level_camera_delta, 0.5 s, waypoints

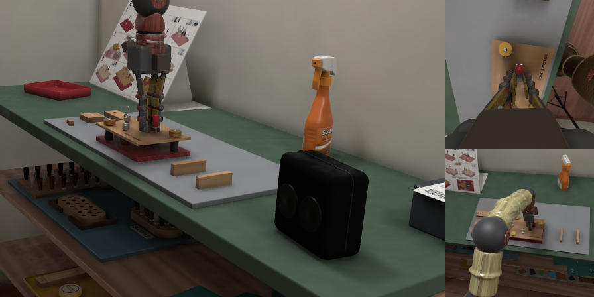R -148 353 1488, 2 100 0, -69 1 -72, 14. Base. Camera 435, 2 26 97, 100 -7 0

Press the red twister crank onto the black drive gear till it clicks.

R500506500499501502486 B500500500
